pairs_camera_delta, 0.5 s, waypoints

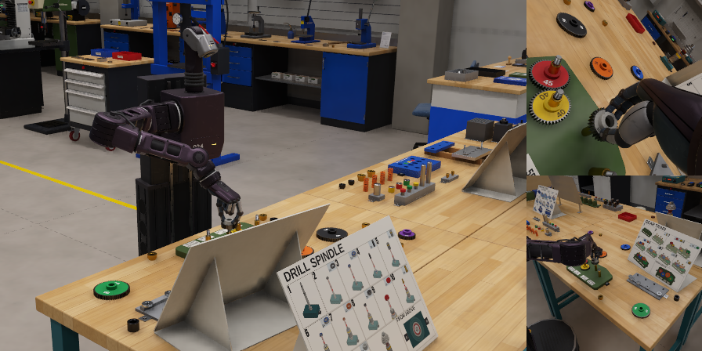R -100 127 2008, -2 96 29, 96 11 -27, 21, tips 12 22 104, 20 55 105, 4 55 105, -8 34 48, -18 34 44. Base. Camera 1671, 2 -96 -29

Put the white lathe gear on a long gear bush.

position x=-1 y=+12 z=+3 rotation rx=+0.0 ry=+0.0 rz=+0.0 grip=-15 thumb thumb_x=+2 thumb_y=+19 thumb_z=-6 index index_x=-2 index_y=-9 index_z=-3 middle middle_x=+0 middle_y=-9 middle_z=-3 ring ring_x=+0 ring_y=+0 ring_z=+1 little little_x=+0 little_y=+0 little_z=+0 | base forward=+0 left=+0 turn_left=+0.0
